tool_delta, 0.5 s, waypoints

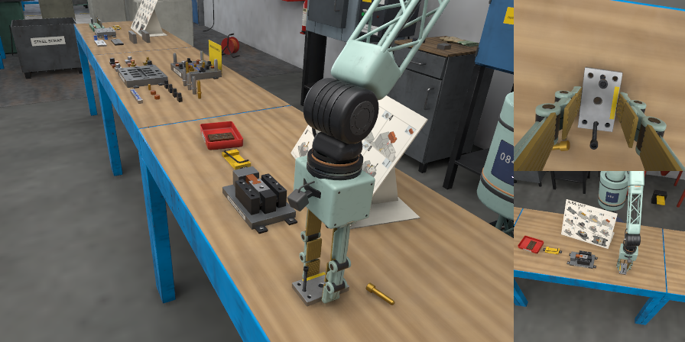R 131 552 601, 0 100 0, -44 0 90, 55. Camera 580, 1 47 88, 100 -1 0

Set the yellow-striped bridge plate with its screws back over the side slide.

R499506431500500500490
